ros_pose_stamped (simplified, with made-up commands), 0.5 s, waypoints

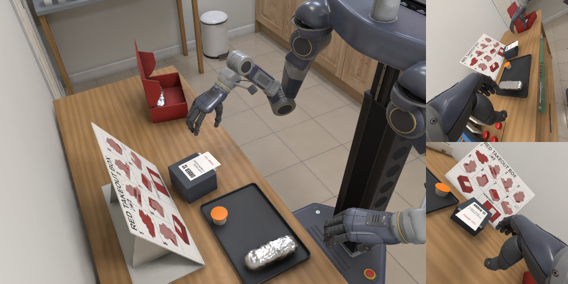R 449 -230 129, 24 0 -97, 94 26 23, 74, tips 15 2 124, 21 91 126, 4 91 125, -13 91 122, -28 93 108. L 353 344 192, 13 -16 -98, -62 76 -20, 50, tips 15 -15 125, 21 -79 125, 4 -80 125, -12 -80 122, -27 -82 109. Base. Camera 768 652 916, -26 -69 -67, -91 41 -6
right_pose: {position: {x: 0.4494, y: -0.2296, z: 0.1286}, orientation: {x: 0.605, y: 0.787, z: 0.074, w: 0.093}}
right_gripper: {position: 0.0743}
right_thumb: {thumb_x: 0.0154, thumb_y: 0.0020, thumb_z: 0.1241}
right_index: {index_x: 0.0212, index_y: 0.0913, index_z: 0.1257}
right_middle: {middle_x: 0.0035, middle_y: 0.0913, middle_z: 0.1252}
right_ring: {ring_x: -0.0126, ring_y: 0.0914, ring_z: 0.1216}
right_little: {little_x: -0.0279, little_y: 0.0928, little_z: 0.1079}
left_pose: {position: {x: 0.3527, y: 0.3443, z: 0.1924}, orientation: {x: -0.334, y: 0.937, z: -0.097, w: 0.035}}
left_gripper: {position: 0.0496}
left_thumb: {thumb_x: 0.0148, thumb_y: -0.0148, thumb_z: 0.1246}
left_index: {index_x: 0.0208, index_y: -0.0794, index_z: 0.1252}
left_middle: {middle_x: 0.0040, middle_y: -0.0795, middle_z: 0.1252}
left_ring: {ring_x: -0.0124, ring_y: -0.0804, ring_z: 0.1218}
left_little: {little_x: -0.0273, little_y: -0.0821, little_z: 0.1095}
base: {forward: 0.0000, left: 0.0000, turn_left: 0.000}

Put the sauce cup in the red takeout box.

right_pose: {position: {x: 0.5041, y: -0.0521, z: 0.1152}, orientation: {x: 0.505, y: 0.862, z: 0.029, w: 0.033}}
right_gripper: {position: 0.0744}
right_thumb: {thumb_x: 0.0155, thumb_y: 0.0021, thumb_z: 0.1241}
right_index: {index_x: 0.0211, index_y: 0.0916, index_z: 0.1256}
right_middle: {middle_x: 0.0036, middle_y: 0.0915, middle_z: 0.1252}
right_ring: {ring_x: -0.0126, ring_y: 0.0916, ring_z: 0.1216}
right_little: {little_x: -0.0282, little_y: 0.0930, little_z: 0.1078}
left_pose: {position: {x: 0.3528, y: 0.3443, z: 0.1922}, orientation: {x: -0.334, y: 0.937, z: -0.097, w: 0.035}}
left_gripper: {position: 0.0499}
left_thumb: {thumb_x: 0.0149, thumb_y: -0.0146, thumb_z: 0.1247}
left_index: {index_x: 0.0216, index_y: -0.0794, index_z: 0.1257}
left_middle: {middle_x: 0.0040, middle_y: -0.0788, middle_z: 0.1253}
left_ring: {ring_x: -0.0124, ring_y: -0.0806, ring_z: 0.1217}
left_little: {little_x: -0.0274, little_y: -0.0826, little_z: 0.1094}
base: {forward: 0.0000, left: -0.0001, turn_left: 0.000}
